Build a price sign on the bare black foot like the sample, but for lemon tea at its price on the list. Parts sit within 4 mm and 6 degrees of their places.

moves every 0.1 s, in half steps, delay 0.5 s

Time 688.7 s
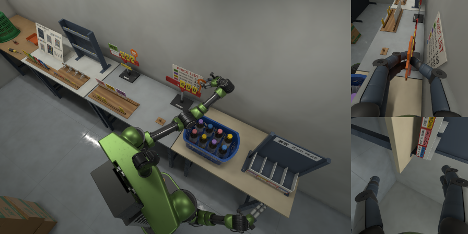C558 R631829273583539540516415550126t500425646i512574647m488574647e528853272 L550764487426559534546506589000t500508645i512493646m488493646e518770412

L494512501
L496512499
L496514499
L496514499
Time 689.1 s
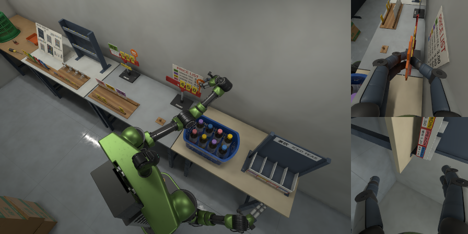C558 R631829273583539540516415550126t500425646i512574647m488574647e528853272 L549765488429563532546507588000t500508645i512493646m488493646e517771414

L497514500
L497512500
L497514500
L496514499
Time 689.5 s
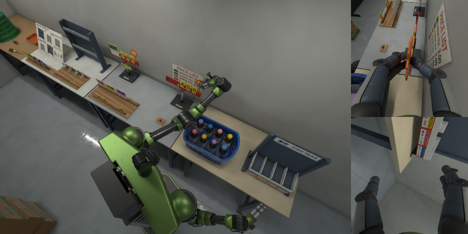C558 R631829273583539540516415550126t500425646i512574647m488574647e528853272 L548767488430563532546507588000t500508645i512493646m488493646e516773414

L496514499
L496512499
L497510500
L497508500t500487494m500512495
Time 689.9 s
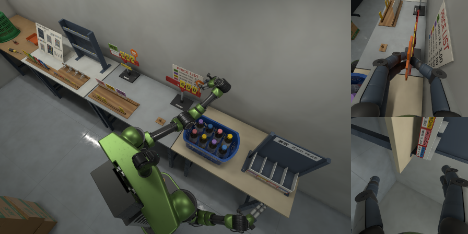C558 R631829273583539540516415550126t500425646i512574647m488574647e528853272 L548770488430563532546507588000t500508645i512493646m488493646e516775414

L497498500
hold
hold
hold
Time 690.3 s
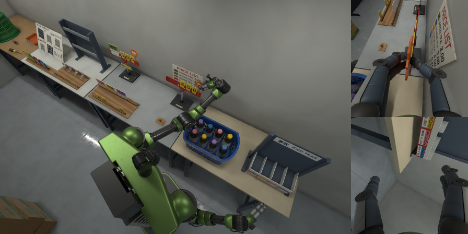C558 R631829273583539540516415550126t500425646i512574647m488574647e528853272 L548772488430563532546507588000t500508645i512493646m488493646e516777414

hold
hold
Lt500493497i500506497m500506497
L497498500t500499500i500501500m500501500
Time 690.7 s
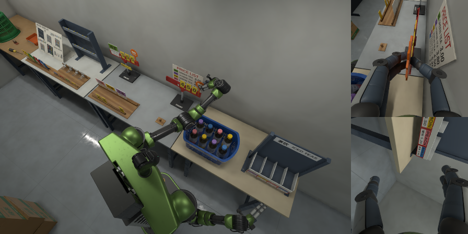C558 R631829273583539540516415550126t500425646i512574647m488574647e528853272 L548772488430563532546507588000t500508645i512493646m488493646e516777414

L497496500t500502500i500498500m500498500
L497492500t500503500i500497500m500497500
L496478499t500504500i500496500m500496500
L496458499t500508500i500492500m500492500
L496428499t500512500i500488500m500488500
L494408501m500489500
L487400503t500507500
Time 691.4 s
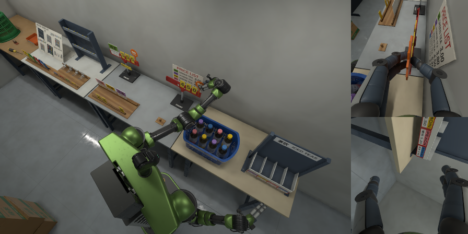C558 R631829273583539540516415550126t500425646i512574647m488574647e528853272 L548771488429563532546507588002t500510645i512491646m488491646e516776414

L476406506498500499500
L447422516
L419438526496498499500
L391462534
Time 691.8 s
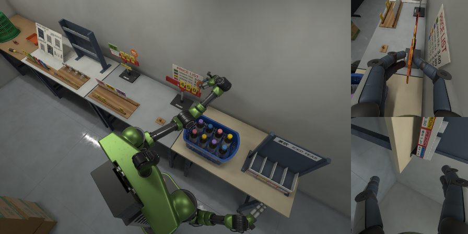C558 R631829273583539540516415550126t500425646i512574647m488574647e528853272 L548761488429563532546507588022t500520645i512481646m488481646e517768414

L374480538497496500500
L367498540498496499500
L364508540
L364518540497498500500
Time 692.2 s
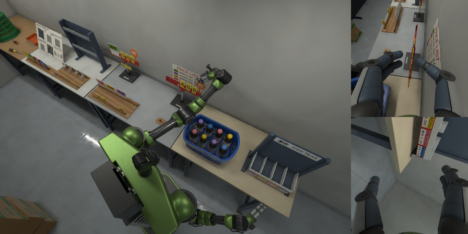C558 R631829273583539540516415550126t500425646i512574647m488574647e528853272 L542747491430564531546508588029t500523645i512478646m488478646e515761417

L364524538497498500500
L367532537497498500500
L368538536497498500500
L372544534497498500500
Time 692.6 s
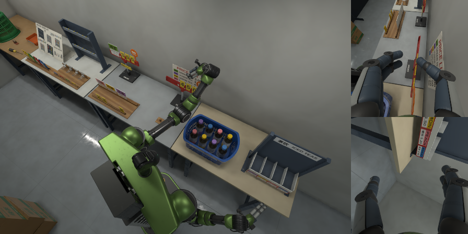C558 R631829274583539540516415550126t500425646i512574647m488574647e528853272 L520745497430565529545508589029t500524645i512478646m488478646e508770426

L374548533
L375552531
L375554531500498500500
L375558528
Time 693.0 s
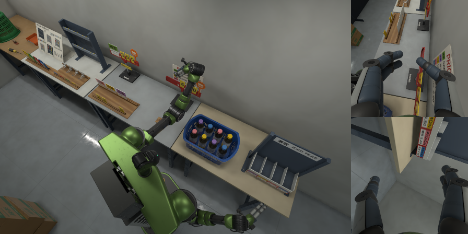C558 R631829274583539540516415550126t500425646i512574647m488574647e528853272 L498751504430566527544510589029t500524645i512478646m488478646e497782434

L375558528
L376558527
L374556525
L376554524
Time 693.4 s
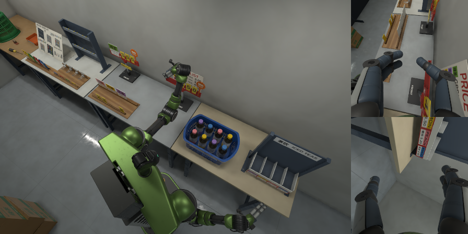C558 R631829274583539540516415550126t500425646i512574647m488574647e528853272 L477759510429566526543510590029t500524645i512478646m488478646e484793439

L374554523
L374552523
L371550523
L371550523
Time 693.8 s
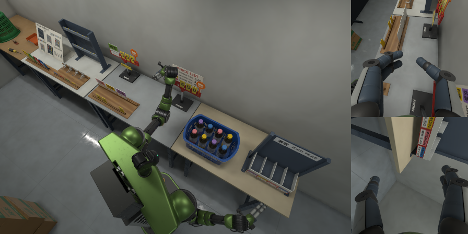C558 R631829274583539540516415550126t500425646i512574647m488574647e528853272 L456769515429566526543511590029t500524645i512478646m488478646e470803441

L371548523501500498500
L373550521501502498500
L373550521503502500500
L373552521503502500500
